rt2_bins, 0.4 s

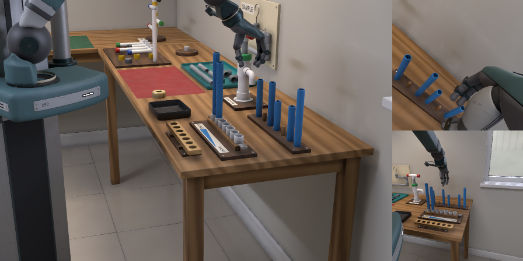R 374 534 1041, 0 0 -100, 53 85 0, 32, tips 15 23 124, 24 70 125, 6 71 125. Base. Camera 1359 -743 1408, -64 68 -34, 73 69 0

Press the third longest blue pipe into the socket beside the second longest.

0 202 139 116 127 128 107 164 128 128 128 128 128 128 128 128 128 128 128 128
